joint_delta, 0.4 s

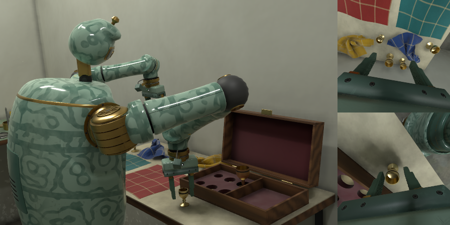R joints 114 16 -122 124 104 -71 54, 353 -62 42, 1 -1 -100, -95 32 -2, 49. L joints 120 68 -100 97 132 -114 76, 506 412 214, 9 2 -100, -18 98 0, 84. Torso joints 264. Base. Camera -231 -1178 586, 44 87 -21, 88 -46 -8

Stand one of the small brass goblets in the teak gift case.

R501498499501494500506492 B500500500
